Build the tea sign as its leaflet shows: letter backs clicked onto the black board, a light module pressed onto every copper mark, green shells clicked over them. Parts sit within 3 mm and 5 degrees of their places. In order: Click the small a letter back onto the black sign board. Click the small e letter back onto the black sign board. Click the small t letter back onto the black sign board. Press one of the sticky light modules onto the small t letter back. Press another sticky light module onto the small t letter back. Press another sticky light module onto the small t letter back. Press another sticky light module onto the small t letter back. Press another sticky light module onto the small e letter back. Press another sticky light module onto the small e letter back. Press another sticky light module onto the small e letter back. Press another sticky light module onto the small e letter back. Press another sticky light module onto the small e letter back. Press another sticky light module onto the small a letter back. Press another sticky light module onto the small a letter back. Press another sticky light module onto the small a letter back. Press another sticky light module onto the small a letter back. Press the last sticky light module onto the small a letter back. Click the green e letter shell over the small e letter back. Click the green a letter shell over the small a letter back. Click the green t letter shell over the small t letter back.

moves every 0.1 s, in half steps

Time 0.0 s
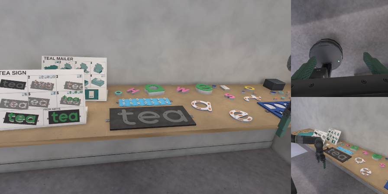C526 R631585368500600500600500508110e583499294

R498498498
B502499501
B508497504
R500500500 B516495508
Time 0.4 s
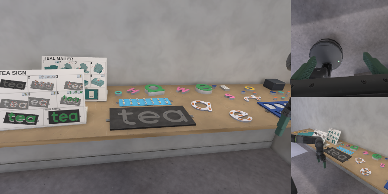C526 R631584370500600500600500508110e583499296

B525492511
B532489515
B539486518
B545485521
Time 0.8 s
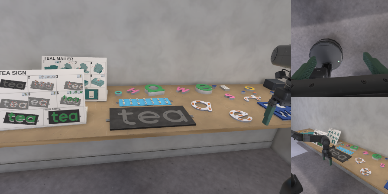C526 R630585388500600500599500513110e585499309

B551483524
B556482527
B560480528
B564479529
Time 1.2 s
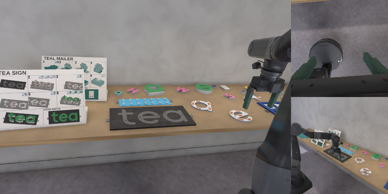C526 R624585418500600500598500521110e587499335

B566479531
B567479532
B567478532
B566478531
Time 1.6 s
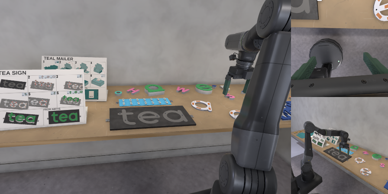C526 R615585452500600500595500530110e586499365

B565479530
B562480529
B558481528
B553483525
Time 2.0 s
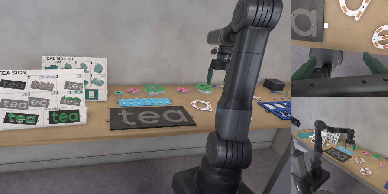C526 R605585482500600500592500539110e582499393

B548484523
B542486520
B535488517
B528491513
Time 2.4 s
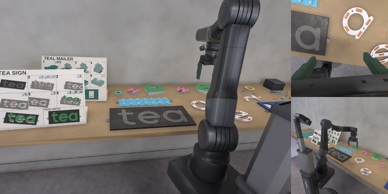C526 R596585501500600500590500544110e579499413

B520493509
B512495506
hold
hold
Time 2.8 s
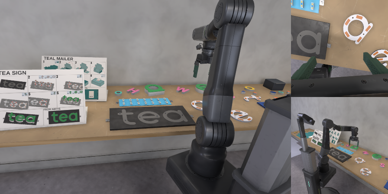C526 R594585506500600500589500545110e577499419

hold
hold
hold
hold
hold
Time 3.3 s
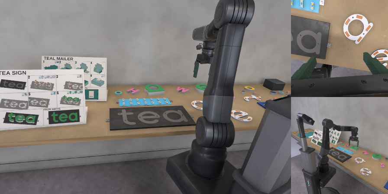C526 R594585506500600500589500545110e577499419

R507518506500508500460
R515540515500516500460
R525568526500526500460
R532586533500534500500
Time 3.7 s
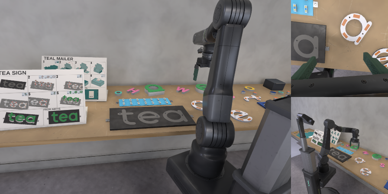C526 R597593509500600500594500535110e578500425

R537598538500540500500
R539600539500540500460
R539600539502540498470
R537598538502540498500
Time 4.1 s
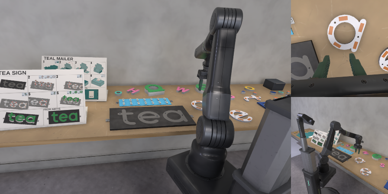C526 R605615518500600500600500505044e582507443

R534588533500536500500
R529576528500530500500
R520554520502524498500
R512536513502516498500
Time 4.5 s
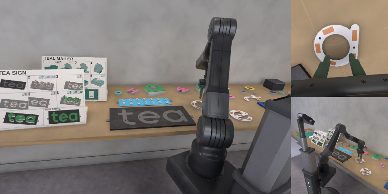C526 R612632524500600500598500482044e586516457

R505516505
hold
R500496498
R500496498500500500500
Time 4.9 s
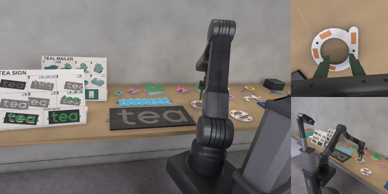C526 R613634525500600500598500479044e586517458

hold
R496502497
R486520499
R477540503
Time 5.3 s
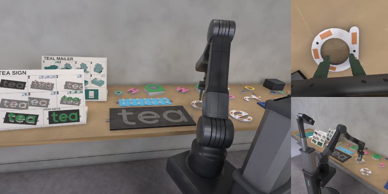C526 R612635525500600500598500479044e586518459

R481550502500502500500
R490546500500502500540
R496528497500500500540
R499510496500500500540
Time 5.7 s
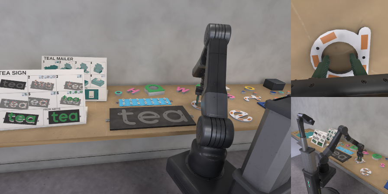C526 R609645526500600499598500478059e585522465

R501500496502500500527
R500500498
hold
hold
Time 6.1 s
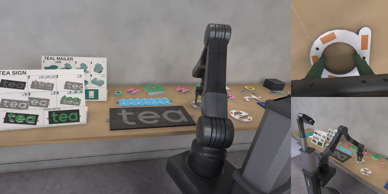C526 R609646526500600500598500478067e585522465

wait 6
R498488498
R498472498
R497446495
R490428490500498500500
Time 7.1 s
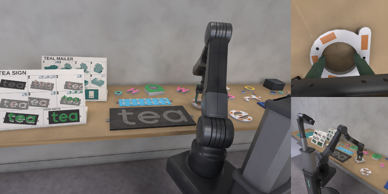C526 R609642526500600500598500478067e585519461

R466428475500492500500
R443442458500486500500
R424470444500480500500
R413496435500478500500
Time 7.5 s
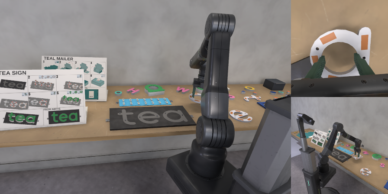C526 R598628518500600500599500488067e579511449

R410508433500478500500
R412510433500478500500
R412510433500478500500
R413510435500478500500
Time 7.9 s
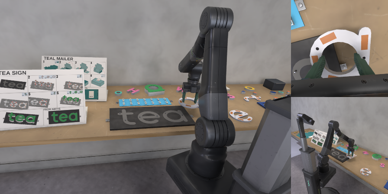C526 R579631504500600500600500504067e571506440

R422508441500480500500
R435506450500484502500
R451504461500488502500
R466502475500492502500
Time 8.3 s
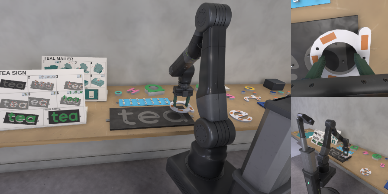C526 R564632493500600501599500517067e565504433

R484500489
R495500495
hold
hold
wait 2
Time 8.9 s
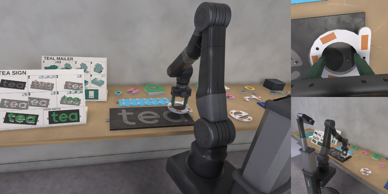C526 R562633492500600500598500518067e565503432

R502498498
hold
R500498498
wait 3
R488506481
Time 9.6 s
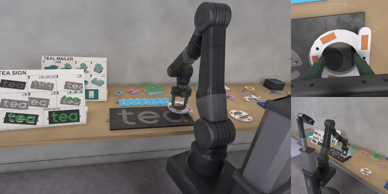C526 R562633492500600500598500518067e565503432

R472514466
R467518461500500498500
R470518465
R482518478
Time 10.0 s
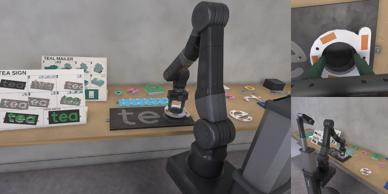C526 R556636485501600500598499518067e562503430

R494520491
R500520498
R500518500
R500514500
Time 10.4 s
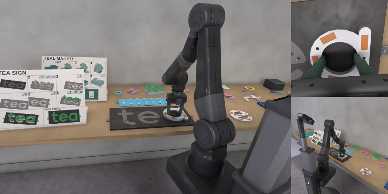C526 R555641484500600500598500518067e560505433

R500512498
R500506498
R500502498
hold
hold
